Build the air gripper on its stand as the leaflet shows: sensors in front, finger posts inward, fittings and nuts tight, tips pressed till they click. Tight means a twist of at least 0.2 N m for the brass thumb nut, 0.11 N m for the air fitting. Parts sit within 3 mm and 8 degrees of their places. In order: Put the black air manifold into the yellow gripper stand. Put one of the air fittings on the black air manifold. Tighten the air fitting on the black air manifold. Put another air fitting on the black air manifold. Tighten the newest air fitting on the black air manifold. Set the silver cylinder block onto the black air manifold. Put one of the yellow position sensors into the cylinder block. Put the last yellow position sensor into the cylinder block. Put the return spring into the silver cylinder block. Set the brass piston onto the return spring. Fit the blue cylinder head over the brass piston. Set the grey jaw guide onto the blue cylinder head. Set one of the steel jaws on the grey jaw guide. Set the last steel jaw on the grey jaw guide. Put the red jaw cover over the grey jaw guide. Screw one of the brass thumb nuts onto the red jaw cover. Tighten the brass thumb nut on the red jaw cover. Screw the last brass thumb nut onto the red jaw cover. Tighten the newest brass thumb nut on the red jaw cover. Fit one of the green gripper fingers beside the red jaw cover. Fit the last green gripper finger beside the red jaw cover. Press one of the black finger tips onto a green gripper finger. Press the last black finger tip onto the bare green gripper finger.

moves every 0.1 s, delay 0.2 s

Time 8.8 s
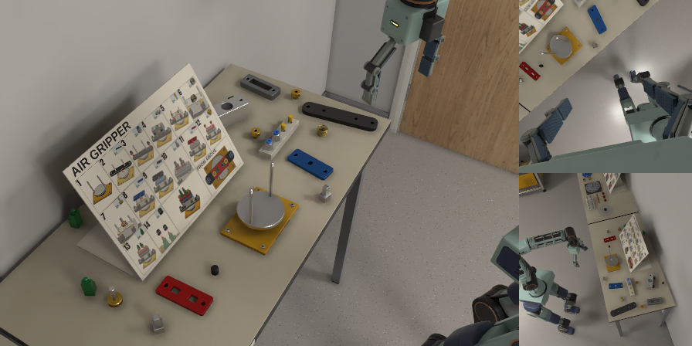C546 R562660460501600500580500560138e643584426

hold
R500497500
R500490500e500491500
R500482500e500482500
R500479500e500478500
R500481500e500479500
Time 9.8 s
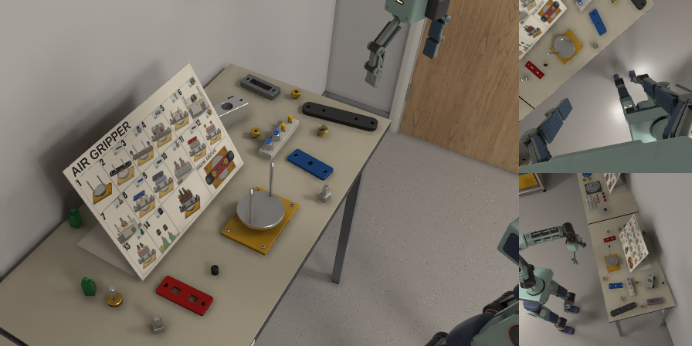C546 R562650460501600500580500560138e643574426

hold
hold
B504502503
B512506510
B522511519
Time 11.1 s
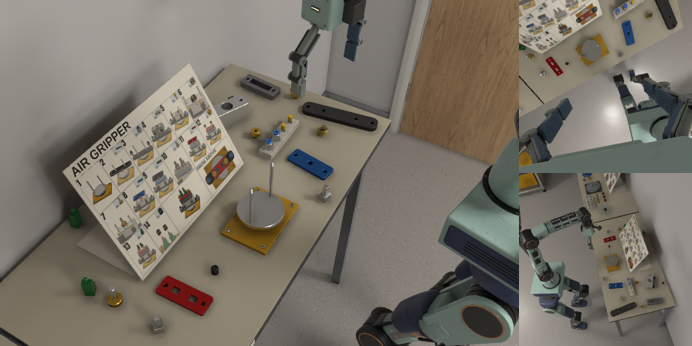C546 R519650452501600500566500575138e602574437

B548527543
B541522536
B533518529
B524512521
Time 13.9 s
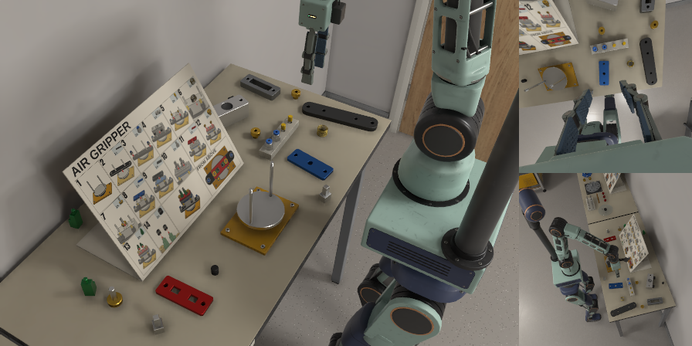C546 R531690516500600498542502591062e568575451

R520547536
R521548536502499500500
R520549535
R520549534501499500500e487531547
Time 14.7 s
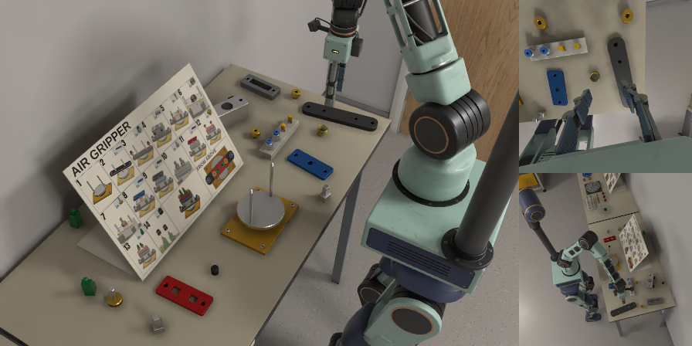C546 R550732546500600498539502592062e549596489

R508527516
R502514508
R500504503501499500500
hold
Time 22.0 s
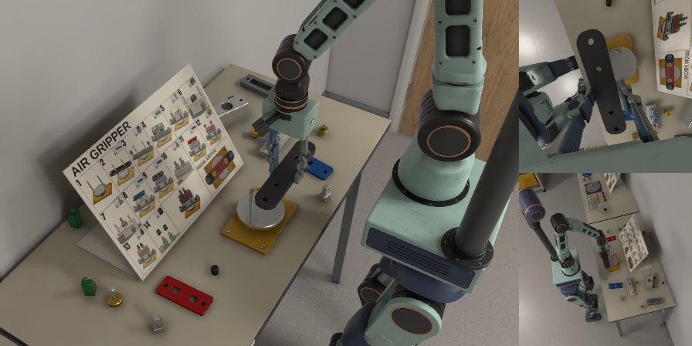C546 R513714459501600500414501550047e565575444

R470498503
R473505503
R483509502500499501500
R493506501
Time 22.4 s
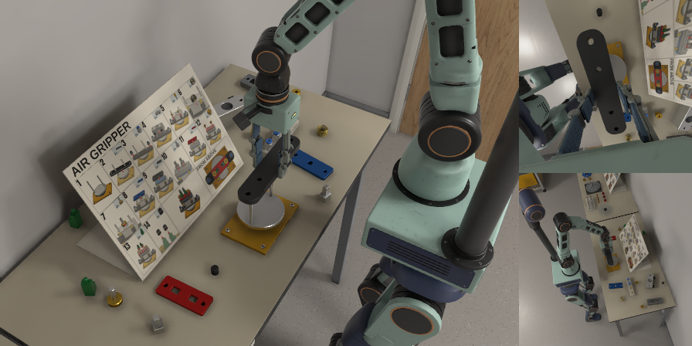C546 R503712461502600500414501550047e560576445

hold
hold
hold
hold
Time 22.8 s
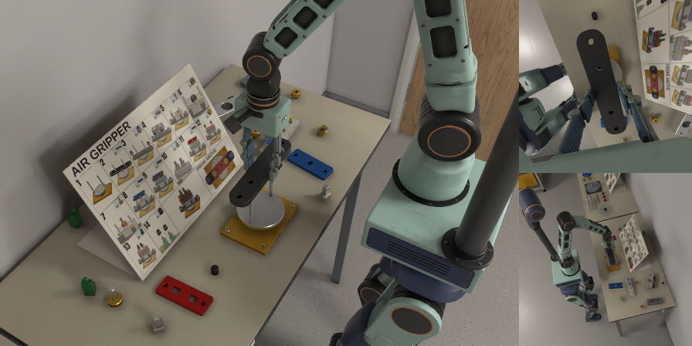C546 R500714461501600500413501550047e555577446

R500500500
R500502500
R500503500
R501503500501500500500
R501503500
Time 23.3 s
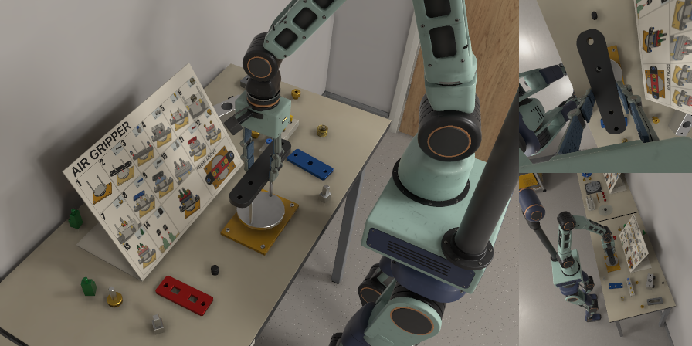C546 R500715461501600500413501550047e554578446

R500504500
R500504500
R500503500
R500502500
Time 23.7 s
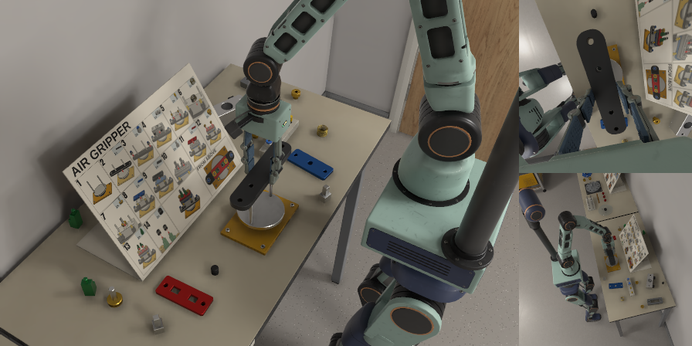C546 R500717461501600501413500550047e553578446

hold
hold
hold
R500506500
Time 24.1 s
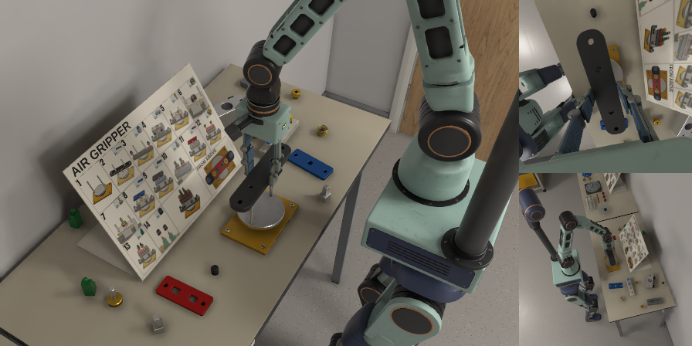C546 R500718461501600501413500550047e552579447

R500514500
R500521500
R500523500
R500525500
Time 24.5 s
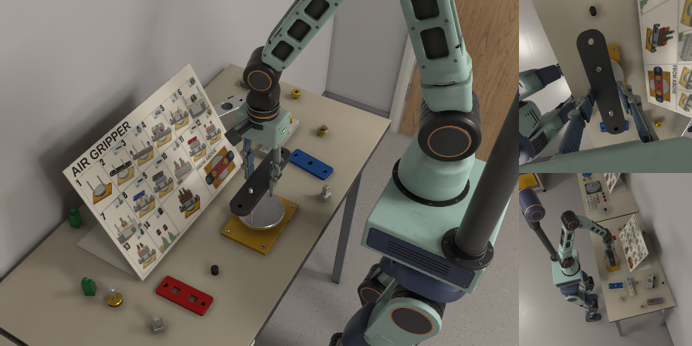C546 R500723461501600501413500550047e549580447

R500527500e476514503
R500527500e476515503
R500524500e479515505
R500520500e482513505
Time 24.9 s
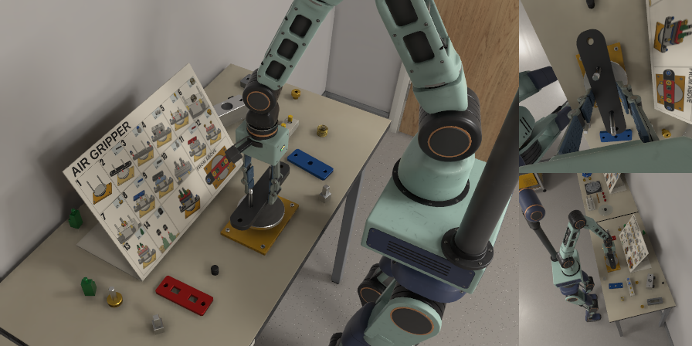C546 R500735461501600500413501550047e539585450

R500516500e485511504
R500510500e491507503
R500504500e497504502
R500501500e499502500
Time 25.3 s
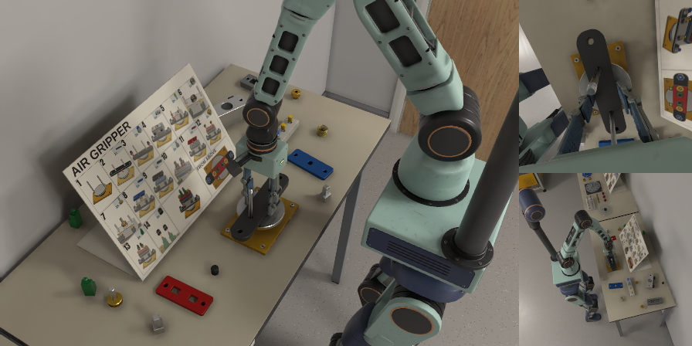C546 R500744461501600501413500550047e530591452

R500500500e499501499
Re499501500
hold
R500499500
hold
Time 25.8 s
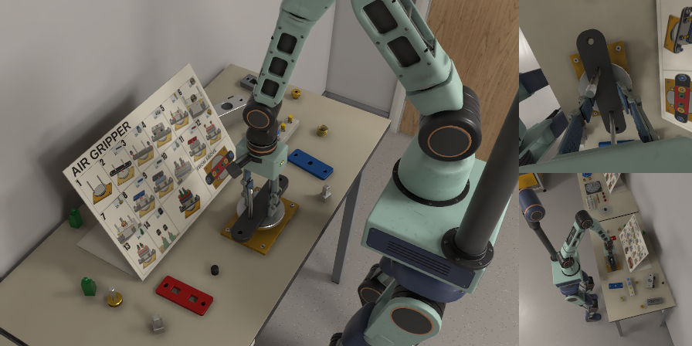C546 R500744461501600501413500550047e529592452

hold
hold
R500500500500500500512
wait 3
R500499500
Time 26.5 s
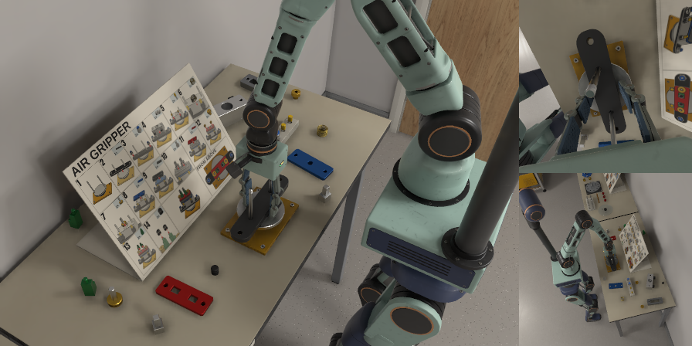C546 R500744461501600501413500550060e529592452

R500491500
R500478500
R501462500
R501449500500500500472
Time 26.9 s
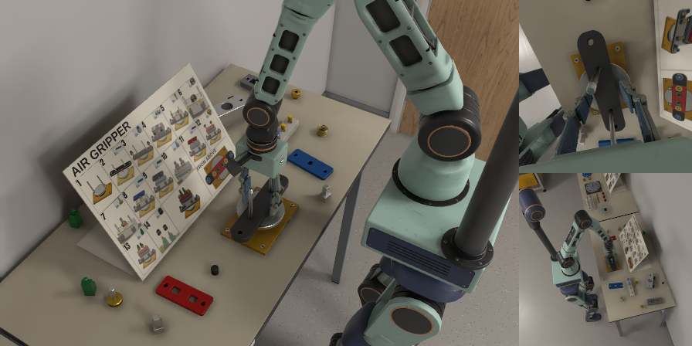C546 R500741461500600501413500550059e530590452

R501445506
R502447515
R503462532499498499500
R504480549499497499500
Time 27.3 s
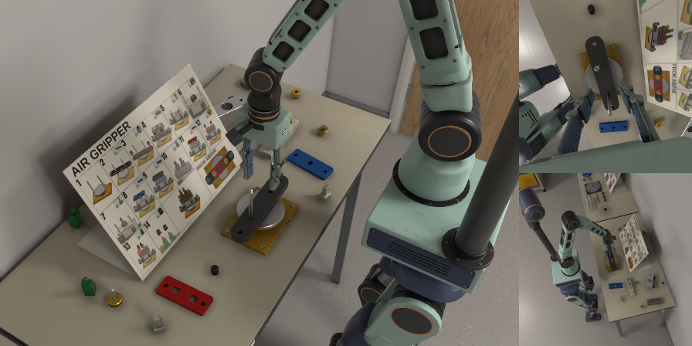C546 R500720463500600501413499549047e548580448

R505501558500497499500
R506518559500497499500
R506530557500497500500
R504536554500497500500
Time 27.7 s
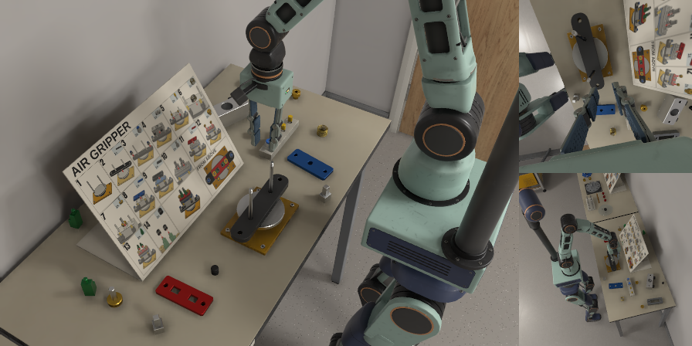C546 R503715487501600499411501545031e552580456

R505539552501497500500
R504541550501497500500
R504538542501498501500e481527534
R503531533501498501500e486523527
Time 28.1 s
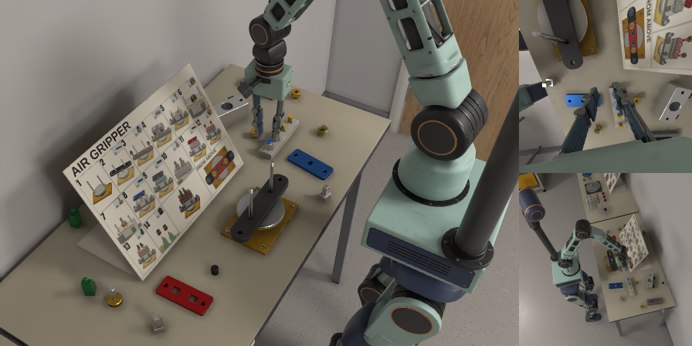C546 R505729507501600499409502542031e544587469

R501518519e493514516
R501507507
R500501500
hold
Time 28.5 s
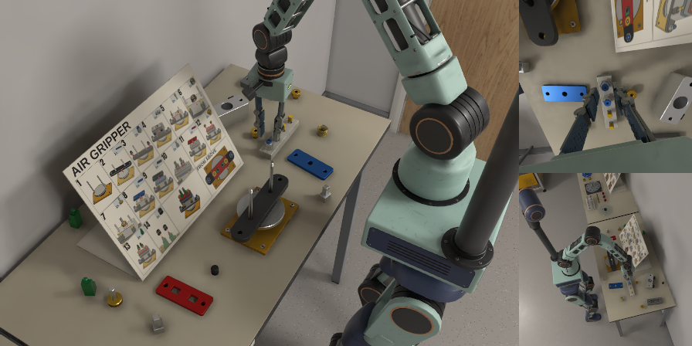C546 R506740519500600498408501540031e538597482

R500501500
R500509500
R500518499
R500518499
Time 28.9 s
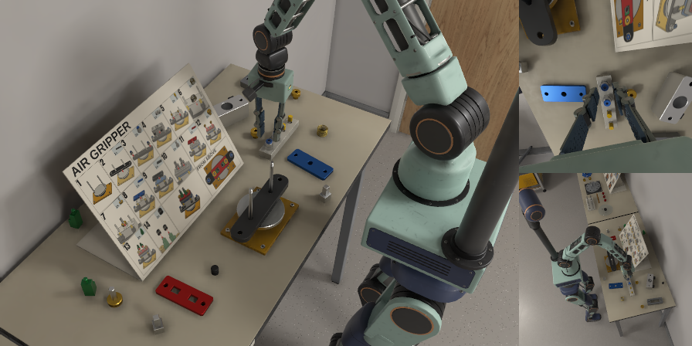C546 R506741519500600499408500540031e538597482

R500511500
hold
R500501500
hold
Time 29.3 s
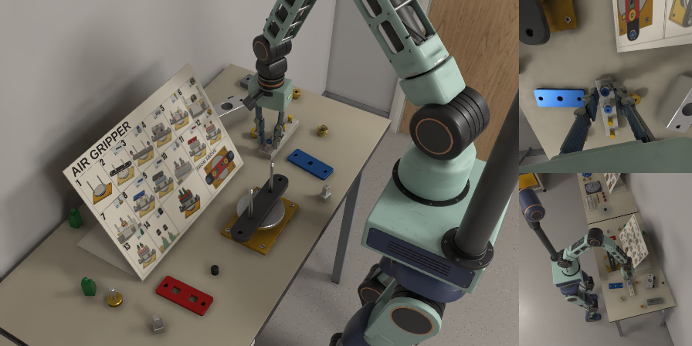C546 R506747518500600499408501540031e535601485

hold
R500500500500500500478
hold
hold
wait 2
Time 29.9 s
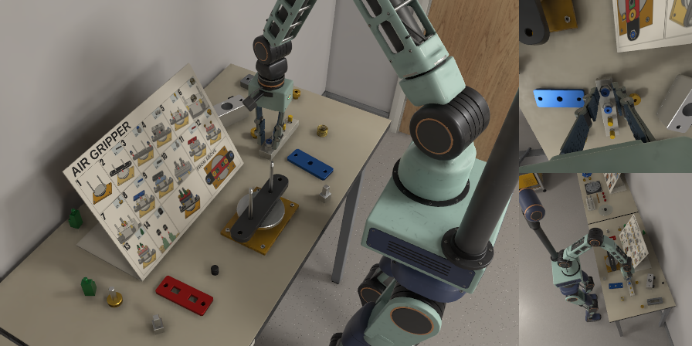C546 R506747518500600499408500540025e535601485

hold
R500499500
R500492500
R500482499500499500500
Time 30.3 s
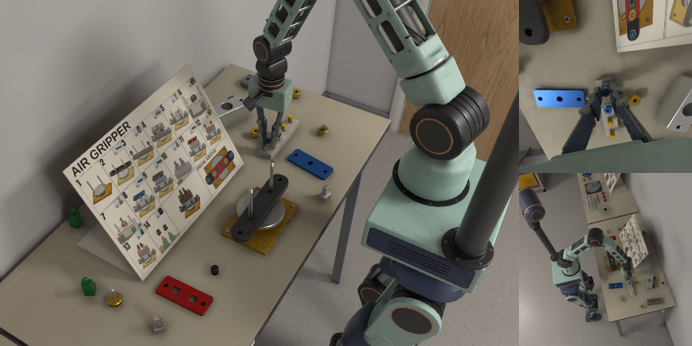C546 R506747518500600499408500540018e535601485

R501469493500491500500
R503458486500482499500
R504452479500472499500
R505454472499463500500
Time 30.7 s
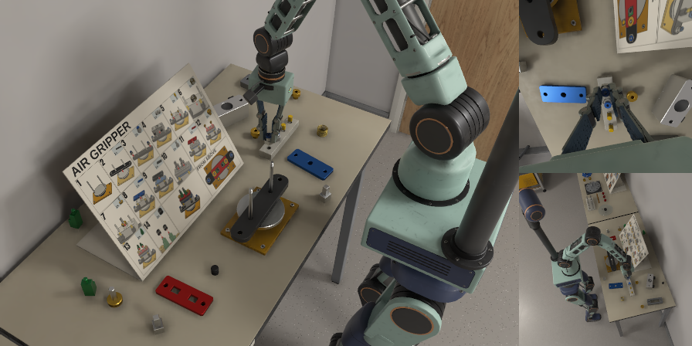C546 R506737516500600500405500531018e542593479

R506465468499457500500
R506478465499453499500
R505490464500451499500
R506497464499451499500
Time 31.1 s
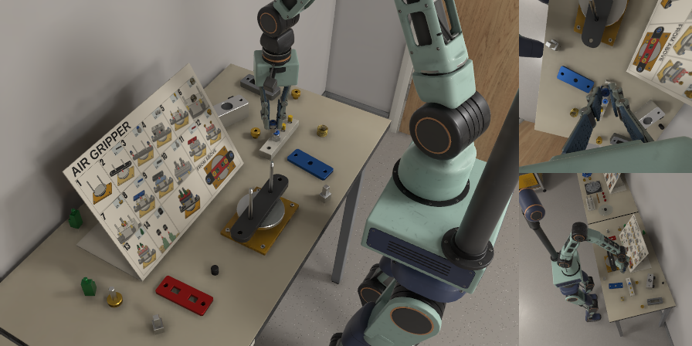C546 R508721506500600500401500483018e553584470

R505500469499459500500
R504501476499467500500e510497498
R504501479499471499500e514499509
R503506481499474499500e513503519
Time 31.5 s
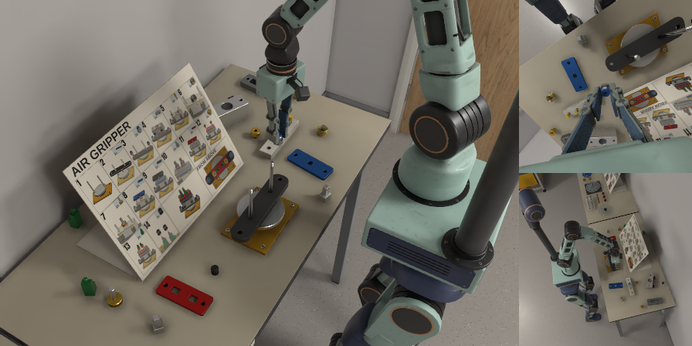C546 R510718491501600500436501423018e559580465

R503512484499478500500e506506523
R501523489499485501500e496511528
R501532495e487517532
R500531499500499500500e485519528
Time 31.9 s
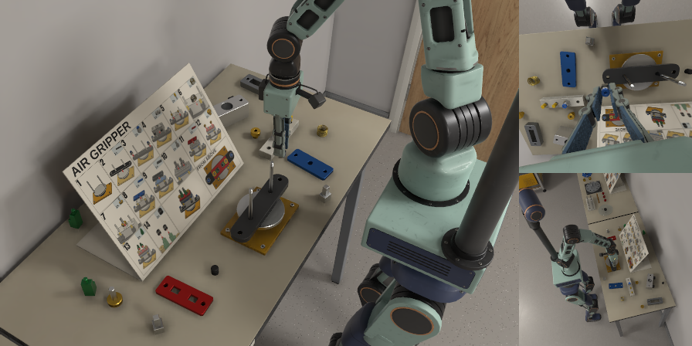C546 R512720483502600500471500404018e563581471

R500524500e485515518
R500514499
hold
hold
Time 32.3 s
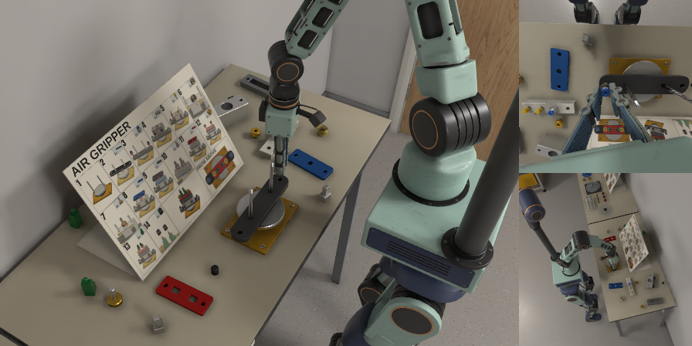C546 R512733482501600499476500403018e557588483

hold
hold
R500501501
R500503501
R500504501
